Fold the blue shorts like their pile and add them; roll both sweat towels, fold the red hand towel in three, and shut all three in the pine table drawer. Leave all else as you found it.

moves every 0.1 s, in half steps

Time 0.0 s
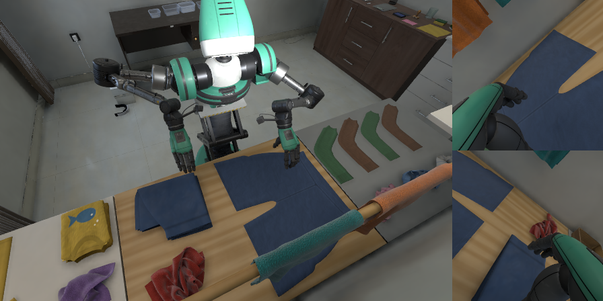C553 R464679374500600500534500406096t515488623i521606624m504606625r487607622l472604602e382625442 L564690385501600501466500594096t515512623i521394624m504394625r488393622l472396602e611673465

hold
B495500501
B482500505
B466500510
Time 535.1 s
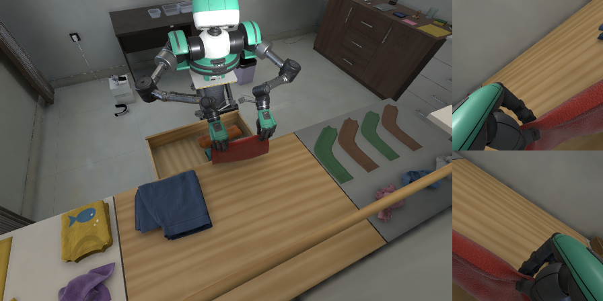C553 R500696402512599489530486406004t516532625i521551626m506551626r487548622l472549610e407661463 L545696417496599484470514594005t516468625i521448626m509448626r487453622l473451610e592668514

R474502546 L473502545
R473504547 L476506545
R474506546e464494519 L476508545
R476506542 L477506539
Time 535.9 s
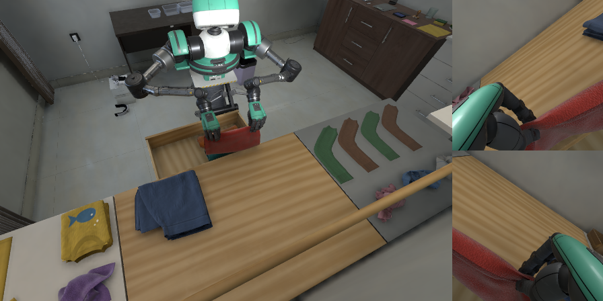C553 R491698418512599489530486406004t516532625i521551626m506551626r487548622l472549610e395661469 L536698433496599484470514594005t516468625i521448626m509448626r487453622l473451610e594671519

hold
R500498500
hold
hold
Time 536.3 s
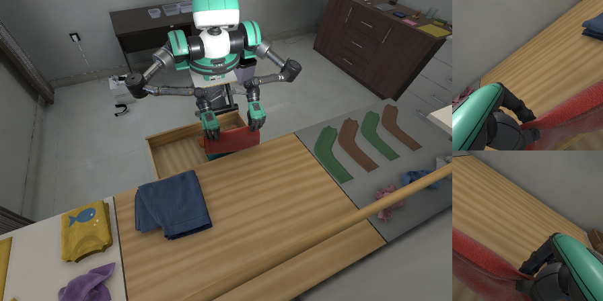C553 R491698418512599489530486406004t516532625i521551626m506551626r487548622l472549610e395661470 L536698433496599484470514594005t516468625i521448626m509448626r487453622l473451610e594671519

hold
hold
hold
hold
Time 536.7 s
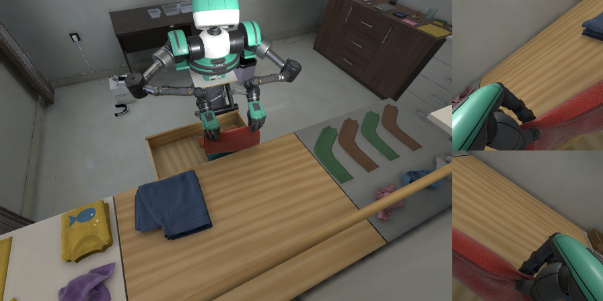C553 R491698418512599489530486406004t516532625i521551626m506551626r487548622l472549610e395661470 L536698433496599484470514594005t516468625i521448626m509448626r487453622l473451610e594671519

hold
hold
hold
hold
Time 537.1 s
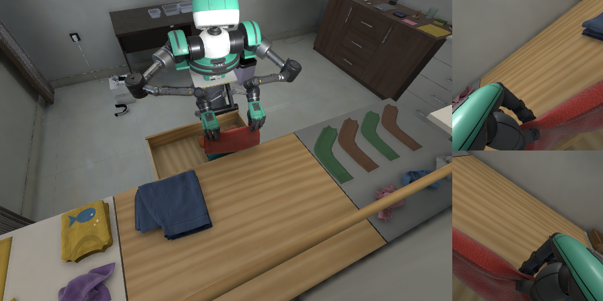C553 R491698418512599489530486406004t516532625i521551626m506551626r487548622l472549610e395661470 L536698433496599484470514594005t516468625i521448626m509448626r487453622l473451610e594671519

hold
hold
hold
B500498500
B499493501
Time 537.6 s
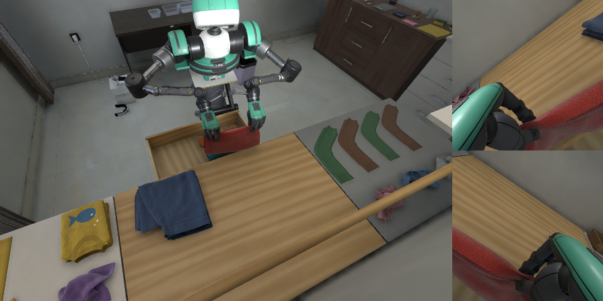C553 R491698418512599489530486406004t516532625i521551626m506551626r487548622l472549610e395661470 L536698433496599484470514594005t516468625i521448626m509448626r487453622l473451610e594671519

B498485503
B497476505
B496468506
B495461507
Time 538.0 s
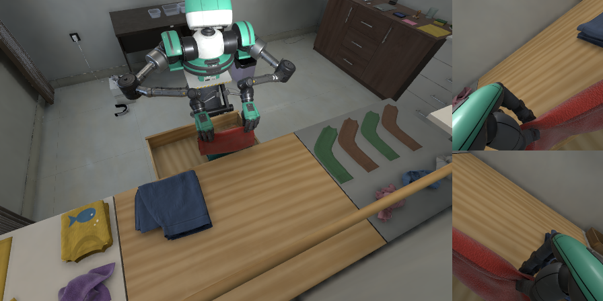C553 R482698416512599489532486406004t516532625i521551626m506551626r487548622l472549610e387661467 L527698432496599484468514594005t516468625i521448626m509448626r487453622l473451610e586671518

B494455509
B494450510
B494447510
B493444510
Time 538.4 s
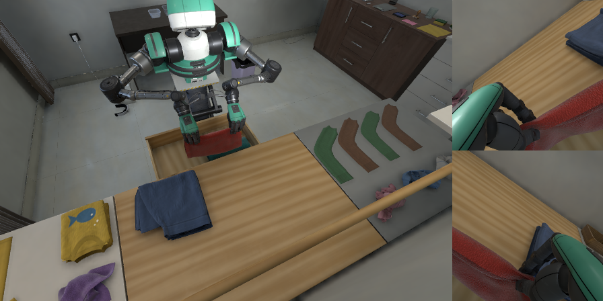C553 R467698413513599490534486407004t516532625i521551626m506551626r487548622l472549610e369661460 L511698429497599484466514593005t516468625i521448626m509448626r487453622l473451610e566671517

B493443511
B493443511
B493445511
L503500500 B493447510
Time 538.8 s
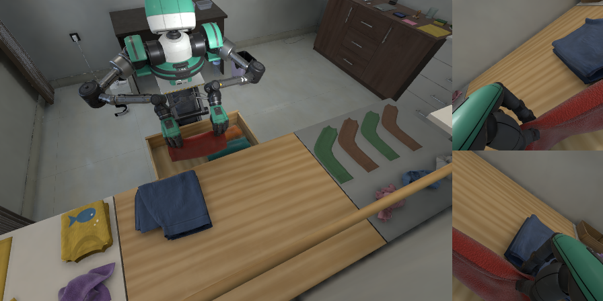C553 R446698407513599490537486408004t516532625i521551626m506551626r487548622l472549610e348661452 L489698425497599484463514592005t516468625i521448626m509448626r487453622l473451610e544671515

B494452509
B495457508
B496464507
B496471506
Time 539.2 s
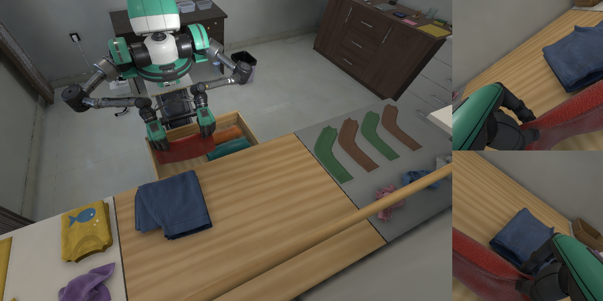C553 R432698403514599491540486409004t516532625i521551626m506551626r487548622l472549610e332661445 L475698421498599484461514591005t516468625i521448626m509448626r487453622l473451610e526671513

B497479504
B498487502
hold
hold
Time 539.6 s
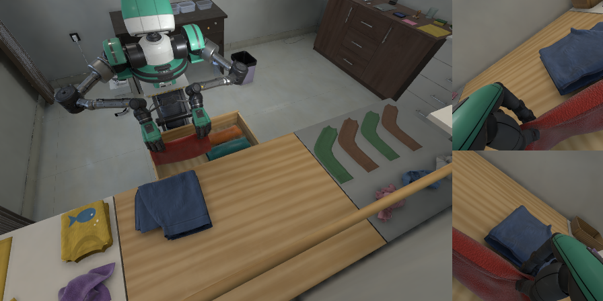C553 R428698402514599491540486409004t516532625i521551626m506551626r488548622l472549610e327661443 L471698421498599484460514591005t516468625i521448626m509448626r487453622l473451610e520671512

hold
hold
hold
hold
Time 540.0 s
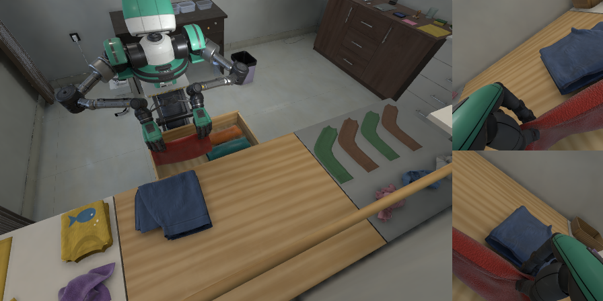C553 R428698402513599490540486409004t516532625i521551626m506551626r488548622l472549610e327661443 L472698421498599484460514591005t516468625i521448626m509448626r487453622l473451610e521671512

hold
hold
hold
hold
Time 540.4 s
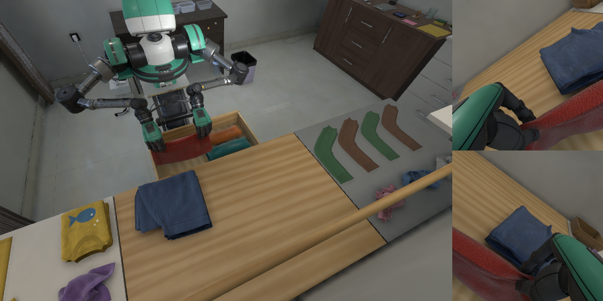C553 R429698402513599490540486409004t516532625i521551626m506551626r488548622l472549610e327661443 L472698421498599484460514591005t516468625i521448626m509448626r487453622l473451610e521671512

hold
hold
R499508498 L499508498
R496518498 L496518498
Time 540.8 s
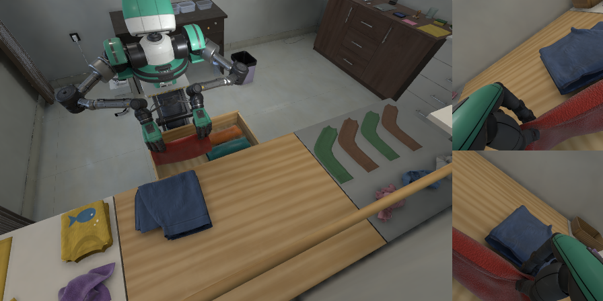C553 R428699402513599490540486409004t516532625i521551626m506551626r488548622l472549610e327661443 L471700421498599484460514591005t516468625i521448626m509448626r487453622l473451610e520671512

R495530496 L495530496
R495538494 L495538494
R495544494 L495544494
R498544494500500503500 L498544494
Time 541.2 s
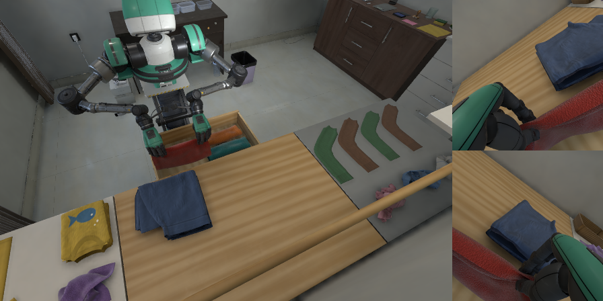C553 R427706400513599490540486409004t516532625i521551626m506551626r488548622l472549610e327664444 L470707419498599484460514591005t516468625i521448626m509448626r487453622l473451610e519675512

R500542493 L501542494
R501540492498500501500 L501540492497498500500
R504542492497500500500 L501542492
R506542491497500500500 L504540489497500500500e497510502
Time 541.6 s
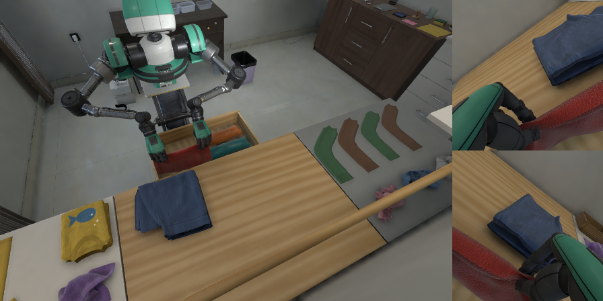C553 R428716398512599489540485410004t516532625i521551626m506551626r488548622l472549610e328667444 L471717417498599483460515590005t516468625i521448626m509448626r487453622l473451610e518678513

R506540491497500500500 L506540488497500500500e497508502
R504540489496500501500 L507540490496500498500
R506540491496500501500 L504542492
R504542492496500501500e509512498 L504544492497500500500
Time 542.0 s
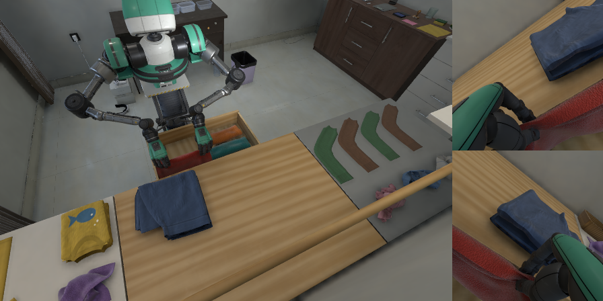C553 R429725396512598487540483410004t516532625i521551626m506551626r488548622l472549610e330671444 L472726415499598481460517590005t516468625i521448626m509448626r487453622l473451610e516681514

R501544494496500501500 L502544493497500500500
R502542496496500501500 L500542497496500498500
R501538504 L498538504
R495532514496500501500 L497532512497500500500
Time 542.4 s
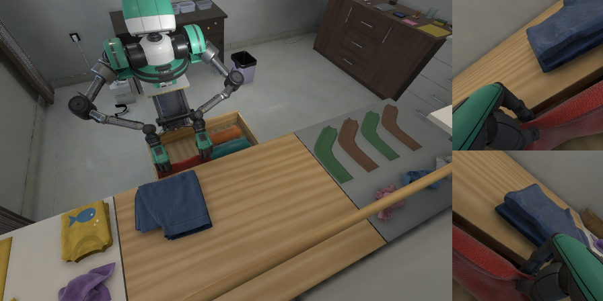C553 R429734396511598484540481410004t516532625i521551626m506551626r488548622l472549610e332674444 L472735415500598479460519590005t516468625i521448626m509448626r487453622l473451610e515685515

R489528526 L489526526497500500500
R483524535 L483524535e505508516
R483524537497502500500 L483526537497500500500
R484526536 L486524535
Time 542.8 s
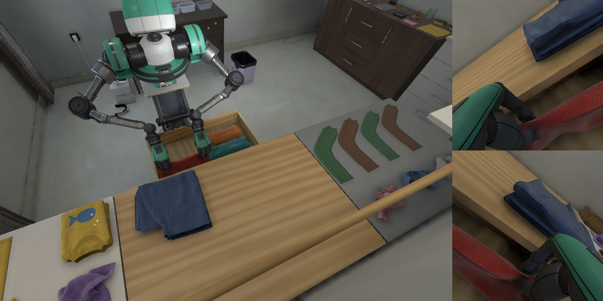C553 R426740403511598482540479411004t516532625i521551626m506551626r487548622l472549610e329677447 L469740422500597477461521589005t516468625i521447626m509448626r487453622l473451610e515687518

R485528533497500500500 L486526535499500498500
R485526531 L487528532498500497500
R485528531497500500500 L485530531
R485528531497500500500e490506510 L487528529497500500500
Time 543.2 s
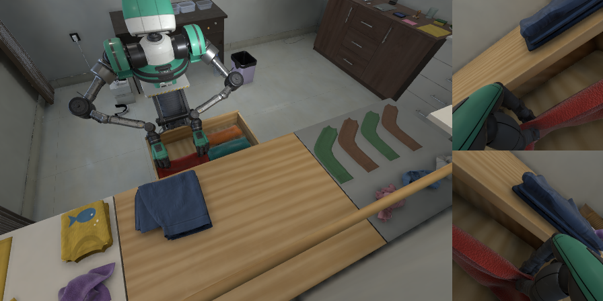C553 R423746409511597480539477411003t516532625i521551626m506551626r487548622l472549610e326679450 L466746428502597476461523589005t516467625i521447626m509448626r487453622l473451610e515691522

R485528531496500498500e490506510 L488528531496500498500
R487528532496500498500 L488530531496500498500
R485532531497500500500 L485530531496500498500
R486530528497500500500 L486530528
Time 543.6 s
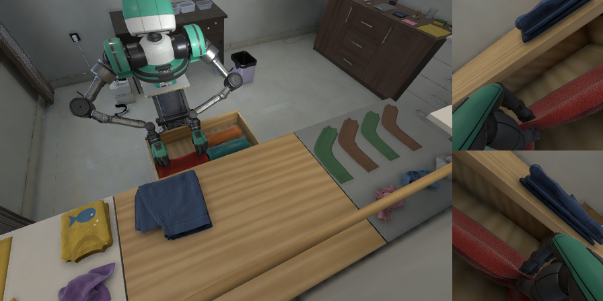C553 R421751415512597477539474412003t516532625i521551626m506551626r487548622l472549610e324681452 L464752434503596473461526588005t516467625i521447626m509448627r487453622l473451610e514694526

R487530529496500498500 L487530529496500498500e495512514
R487530529496500498500 L487530529494500499500e495510514
R487528527496500498500 L489526526494500499500e494512512
R489524523496500498500 L491524524496498498500e493512510
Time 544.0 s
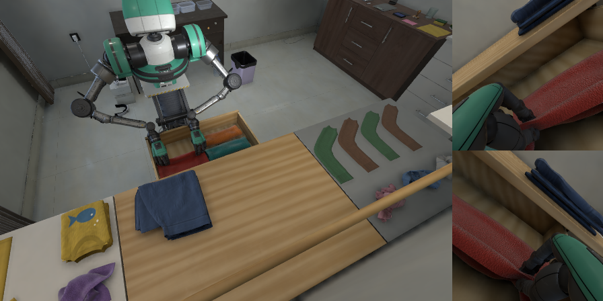C553 R418758421514596474539471413003t516532625i521551626m506551626r487548622l472549610e323684455 L461759440504595469461530587005t516467625i521447626m509448627r487453622l473451610e513697529

R493518518496500498500 L493520518
R494512512497500500500 L494512512499500498500
L498506507
R500502503
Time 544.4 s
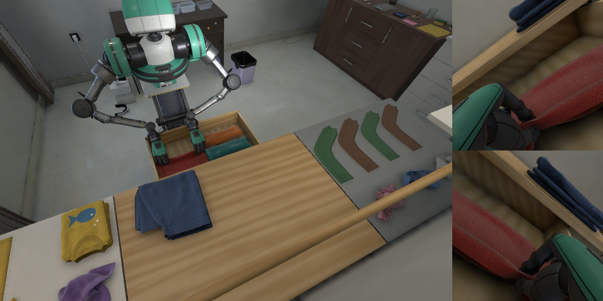C553 R417760423514595473539469413003t516532625i521551626m506551626r487548622l472549610e322686457 L460761442505595469461531587005t516467625i521447626m509448627r487453622l473451610e512698530

hold
hold
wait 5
R498500501t503534485i498482492m499492495r500502500l499502500 L501498502t503465485i498519492m496511494r500497500l498498500
R498498504t501514495i500501499m498507499r499512501l497511502 L501498504t500486495i500498500m496497499r500489501l496485502
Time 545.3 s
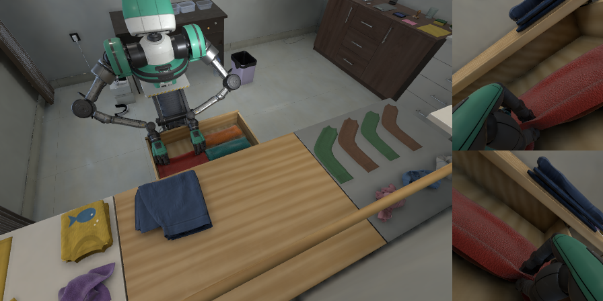C553 R417760423514595473539469413004t516532625i521551626m506551626r487548622l472550610e322686457 L460761443505595469461531587005t516467625i521447626m508447627r487452622l473450610e512698531

R496498505t499488500i500523501m498523500r499530502l499530501 L499496506t499512500i500479500m498477500r498474501l498471501
R496498505t499477500i499528500m499527500r500530500l501532499 L498496507t499523500i499474500m499473500r500467501l501470499
R496496505t499472500i499527498m500522499l503523498 L498498507t499527500i499476498m499477499r501476499
R499496506t500484499i499515498m500513499r501510498 L496498505t500516499i499485498m499487498l502490498
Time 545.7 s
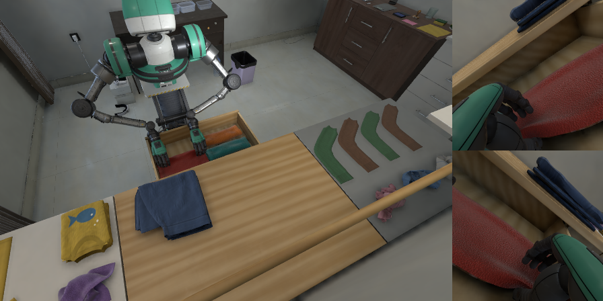C553 R416760424514595473539469413048t515515625i521578626m504578626r487579623l471582610e322686457 L460760444505595469461531587048t515485625i521423627m505422627r487420623l471419610e513698531

R499496506t500496499i500505499m500505499l501503499 L496498505t500504499i500495498m499496498
R499498506 L496496505i500499500
R498498507 L499496506
R496496505 L499498506
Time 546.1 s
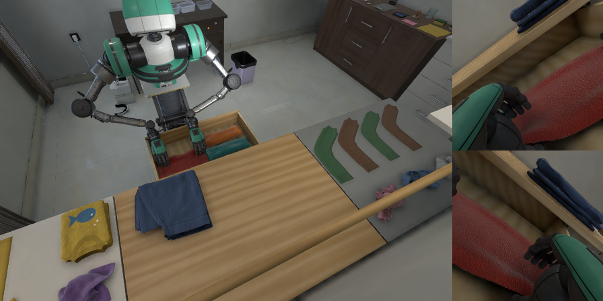C553 R416759426514595473539469413057t515511624i521583625m504583625r487583622l472584609e321686457 L459760445505595469461531587057t515489624i521417625m504418625r488418622l472415609e513698532

R496496505 L499498506
R498496504 L496498505
R499498506 L496496505
R496498505 L496496505
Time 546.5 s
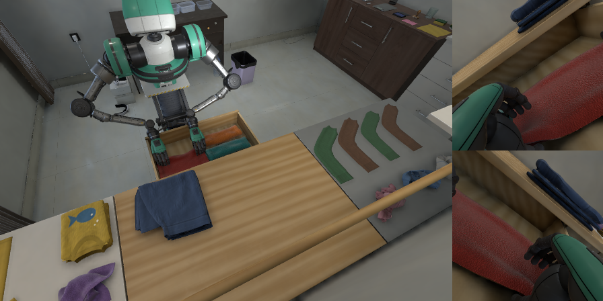C553 R415759427514595473539469413057t515511624i521583625m504583625r487583622l472584609e321685458 L459759446505595469461531587056t515489624i521418626m504418625r488418622l472415609e513698532

R496498505 L499496506
R496496505 L498498507
R498496507 L498498507
R498496507 L496496505
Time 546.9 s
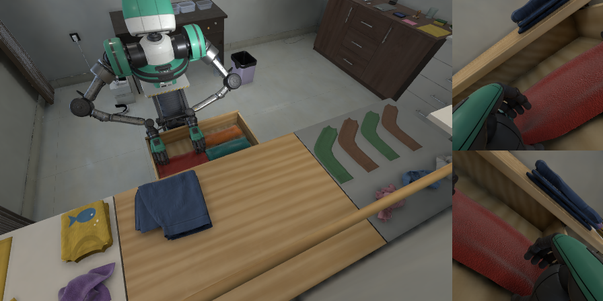C553 R415758428514595473539469413057t515511624i521583625m504583625r487583622l472584609e320685458 L458759447505595469461531587056t515489624i521418626m504418625r488418622l472415609e513698533

R499486508503500500500 L498486507501500502500
R499474508507500502500 L496472508505500504500
R498456507511500504500 L498456507511500504500
R500444503514500505500e489466486 L500444503514500505500e518476487
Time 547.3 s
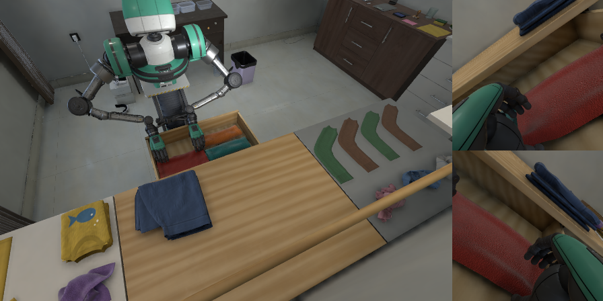C553 R414753430513596477539474412057t515511624i521583625m504583625r487583622l472584609e318682458 L457754449503596472461526588056t515489624i521418626m504418625r488418622l472415609e515697533

R505438496514498505500 L503440498515500507500
R507440490515498504500 L507438490515500507500
R509440486515500504500 L509438486515500507500
R511438482515500504500 L511438482514500505500
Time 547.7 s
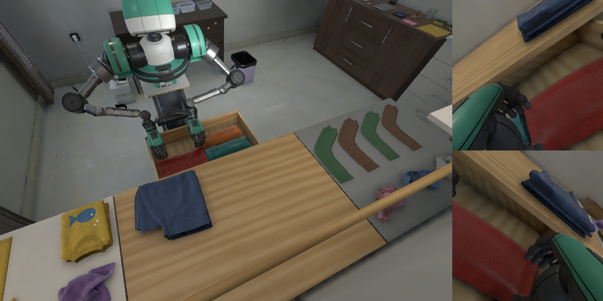C553 R415740428510599488540485410057t515511624i521583625m504583625r487583622l472584609e317675455 L459741448498598483460515590056t515489624i521418626m504418625r488418622l472415609e518692530

R513440481514500502500 L510440480512500506500
R513442481514500502500 L512442479512502506500e511470474
R513444478514500502500 L513444478512502506500e510468473
R515446474512498503500 L517444475512500503500
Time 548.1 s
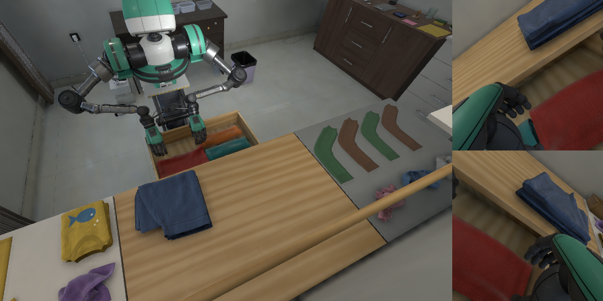C553 R417730425509600497540494409057t515511624i521583625m504583625r487583622l472584609e318671451 L461730444495599491460507591056t515489624i521418626m504418625r488418622l472415609e520686525

R515450474511498502500 L514450475511500504500
R512456476511500502500e515480484 L511458477508500504500
R509468481e512482486 L509468481507500502500
R506478488504500502500 L506476488504500502500
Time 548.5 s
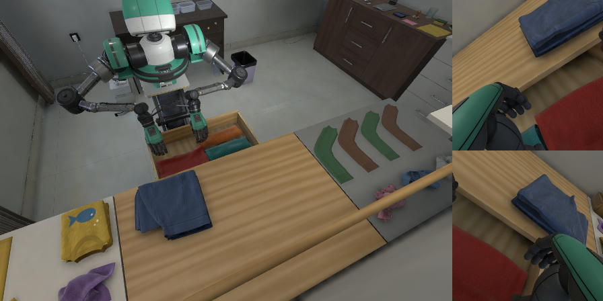C553 R421719420507600505541502409057t515511624i521583625m504583625r487583622l472584609e321667448 L463720439491600498460498591056t515489624i521418626m504418625r488418622l472415609e520682520

R504490495503500500500 L505488494
L500496497501500502500
hold
hold
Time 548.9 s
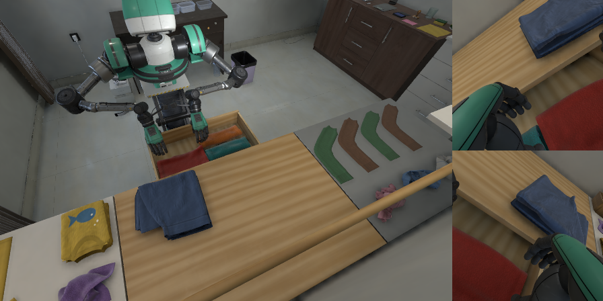C553 R421718419507600507541503409057t515511624i521583625m504583625r487583622l472584609e322666447 L464718438490600500460496591056t515489624i521418626m504418625r488418622l472415609e520681519

hold
B495503500
B487507500
B478513500
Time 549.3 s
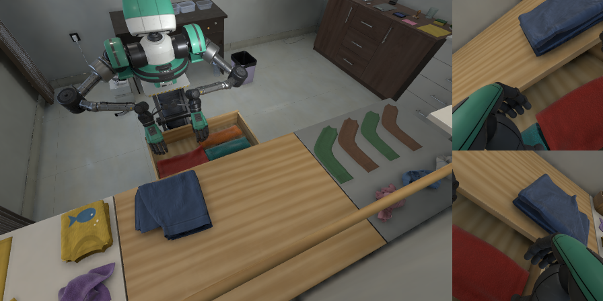C553 R421718421507599507541504409057t515511624i521583625m504583625r487583622l472584609e322666450 L464719440490600500460496591056t515489624i521418626m504418625r488418622l472415609e520681522

B470517501
R500494507 B462522501
B455525500
B450528500
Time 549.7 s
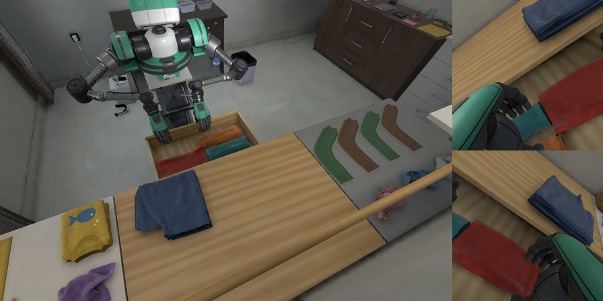C553 R423718442507600507541503409057t515511624i521583625m504583625r487583622l472584609e324666467 L466718461490600500460496591056t515489624i521418626m504418625r488418622l472415609e522681540

B447529500
B446531501
L501498502 B445531501
B447530501
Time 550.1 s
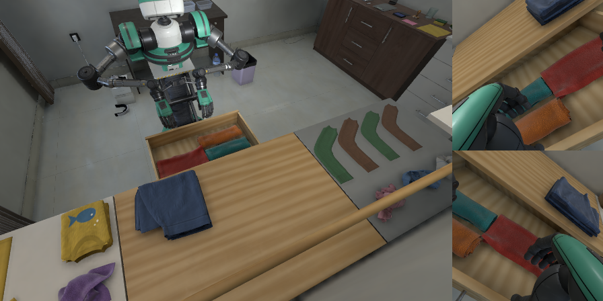C553 R426718469507600507541503409057t515511624i521583625m504583625r487583622l472584609e327666493 L469718488490600500459496591056t515489624i521418626m504418625r488418622l472415609e525681566

B450528500
B454526500
B460522500
B468518500
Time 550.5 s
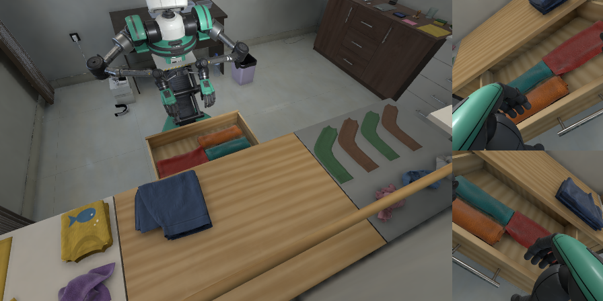C553 R428717488507600506541503409057t515511624i521583625m504583625r487583622l472584609e329666516 L471718508490600499459497591056t515489624i521418626m504418625r488418622l472415609e527681589

B476514500
B484509500
hold
hold
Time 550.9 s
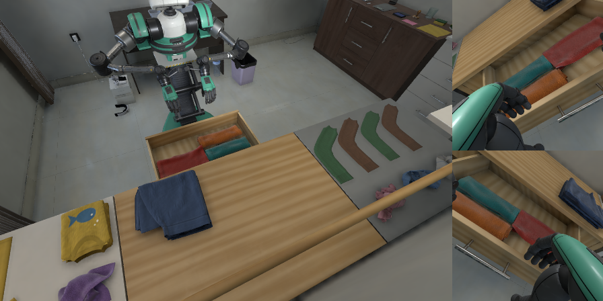C553 R429717497507600506541503409057t515511624i521583625m504583625r487583622l472584609e330666524 L472718516490600499459497591056t515489624i521418626m504418625r488418622l472415609e528681597

hold
hold
hold
hold
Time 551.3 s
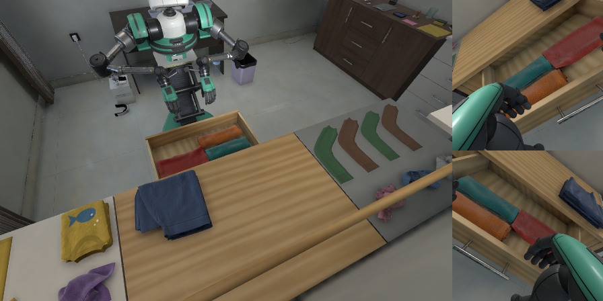C553 R429718496507600507541503409057t515511624i521583625m504583625r487583622l472584609e329666524 L472718515490600500459496591056t515489624i521418626m504418625r488418622l472415609e528681597

hold
hold
hold
R506512511486500495500t500507500i500495500m500495500r500495500l500494500 L512496506
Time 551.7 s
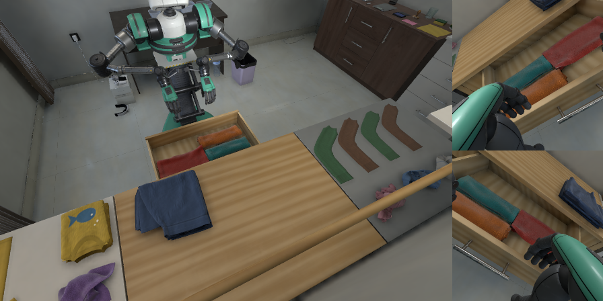C553 R429718496507600506541502409057t515511624i521582625m504583625r487583622l472584609e329666524 L472718515490600500459496591056t515489624i521418626m504418625r488418622l472415609e528681597

R514522522473500490500 L526492511497500500500
R517528530468502487500i500495500m500495500r500495500l500494500 L533490515
R519528529468502487500t500504500i500495500m500495500r500495500l500496500 L536492516499500498500
R516530525466500488500t500499500i500499500m501500500 L536492516499500498500
